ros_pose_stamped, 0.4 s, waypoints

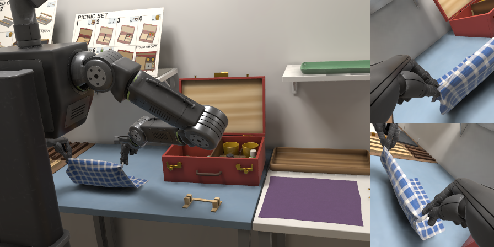R 307 -97 931, -2 32 -95, 80 57 18, 0, tips 10 44 103, 19 41 105, 4 30 101, -9 36 47, -18 35 43. L 305 131 934, 15 -26 -95, -95 25 -21, 0, tips 11 -38 105, 18 -41 105, 6 -42 106, -8 -36 47, -18 -35 43. Base. Camera -894 -763 1468, 90 32 -29, 31 -95 -8
right_pose: {position: {x: 0.3069, y: -0.0966, z: 0.9313}, orientation: {x: -0.440, y: -0.883, z: -0.142, w: 0.081}}
right_gripper: {position: 0.0000}
right_thumb: {thumb_x: 0.0104, thumb_y: 0.0442, thumb_z: 0.1030}
right_index: {index_x: 0.0192, index_y: 0.0413, index_z: 0.1052}
right_middle: {middle_x: 0.0039, middle_y: 0.0300, middle_z: 0.1005}
right_ring: {ring_x: -0.0086, ring_y: 0.0363, ring_z: 0.0469}
right_little: {little_x: -0.0183, little_y: 0.0347, little_z: 0.0425}
left_pose: {position: {x: 0.3052, y: 0.1313, z: 0.9344}, orientation: {x: 0.596, y: -0.789, z: 0.149, w: 0.018}}
left_gripper: {position: 0.0000}
left_thumb: {thumb_x: 0.0111, thumb_y: -0.0375, thumb_z: 0.1050}
left_index: {index_x: 0.0184, index_y: -0.0412, index_z: 0.1052}
left_middle: {middle_x: 0.0059, middle_y: -0.0424, middle_z: 0.1060}
left_ring: {ring_x: -0.0081, ring_y: -0.0362, ring_z: 0.0467}
left_little: {little_x: -0.0183, little_y: -0.0347, little_z: 0.0426}
base: {forward: 0.0000, left: 0.0000, turn_left: 0.000}

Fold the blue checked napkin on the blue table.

right_pose: {position: {x: 0.3032, y: -0.0970, z: 0.9284}, orientation: {x: -0.442, y: -0.882, z: -0.138, w: 0.085}}
right_thumb: {thumb_x: 0.0154, thumb_y: 0.0616, thumb_z: 0.0949}
right_index: {index_x: 0.0159, index_y: 0.0288, index_z: 0.1004}
right_middle: {middle_x: 0.0035, middle_y: 0.0284, middle_z: 0.0997}
right_ring: {ring_x: -0.0090, ring_y: 0.0358, ring_z: 0.0465}
right_little: {little_x: -0.0177, little_y: 0.0339, little_z: 0.0432}
left_pose: {position: {x: 0.3017, y: 0.1320, z: 0.9311}, orientation: {x: 0.596, y: -0.789, z: 0.147, w: 0.021}}
left_gripper: {position: 0.0004}
left_thumb: {thumb_x: 0.0151, thumb_y: -0.0618, thumb_z: 0.0947}
left_index: {index_x: 0.0162, index_y: -0.0288, index_z: 0.0997}
left_middle: {middle_x: 0.0038, middle_y: -0.0308, middle_z: 0.0991}
left_ring: {ring_x: -0.0082, ring_y: -0.0359, ring_z: 0.0469}
left_little: {little_x: -0.0179, little_y: -0.0343, little_z: 0.0429}
